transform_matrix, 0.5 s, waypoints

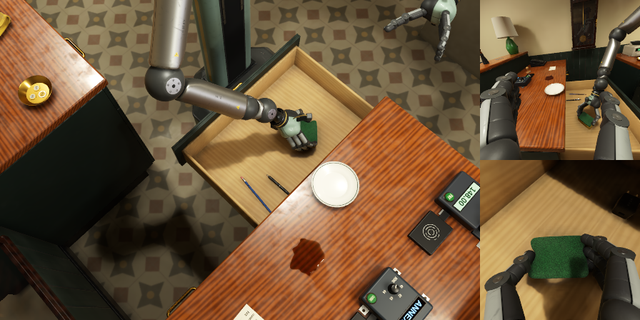R 471 -166 34, 46 45 -76, 70 -71 0, 78, tips 0 -50 145, 23 41 146, 0 45 147, -23 45 147. L 570 80 423, 8 -99 -8, -98 -7 -20, 126, tips 0 76 145, 23 -74 147, 0 -74 147, -23 -74 147. Camera 747 -708 1420, -25 21 -94, 71 71 -3
right matrix: 0.541 0.704 0.461 0.471 0.540 -0.710 0.451 -0.166 0.645 0.005 -0.764 0.034; gripper: 0.078; thumb: 0.000 -0.050 0.145; index: 0.023 0.041 0.146; middle: 0.000 0.045 0.147; ring: -0.023 0.045 0.147
left matrix: -0.198 -0.977 0.082 0.570 -0.091 -0.065 -0.994 0.080 0.976 -0.205 -0.076 0.423; gripper: 0.126; thumb: 0.000 0.076 0.145; index: 0.023 -0.074 0.147; middle: 0.000 -0.074 0.147; ring: -0.023 -0.074 0.147

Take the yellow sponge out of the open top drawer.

right matrix: 0.531 0.595 0.603 0.466 0.417 -0.803 0.425 -0.163 0.737 0.026 -0.675 0.110; gripper: 0.054; thumb: 0.000 -0.043 0.145; index: 0.023 0.035 0.146; middle: 0.000 0.037 0.147; ring: -0.023 0.037 0.147
left matrix: -0.200 -0.976 0.082 0.571 -0.091 -0.065 -0.994 0.081 0.976 -0.206 -0.076 0.423
